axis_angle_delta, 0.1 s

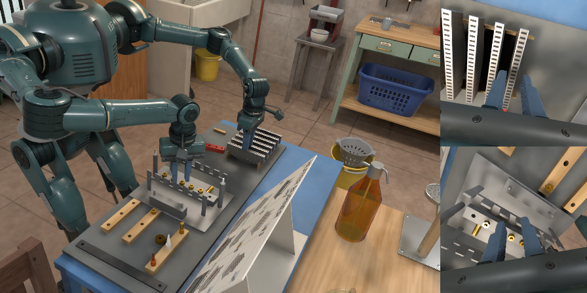R 485 -93 124, 1 0 -100, -70 -71 0, 23. L 545 220 88, 0 0 -100, 0 -100 0, 22. Base. Camera 901 -760 759, -35 75 -56, 87 48 10

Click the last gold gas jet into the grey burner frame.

right position: -2.0 -4.0 -1.5; rotation: -0.01 0.03 -1.00 8.5
left position: 0.0 0.0 0.0; rotation: 0.88 -0.43 0.21 0.1
base: 0.0 0.0 0.0
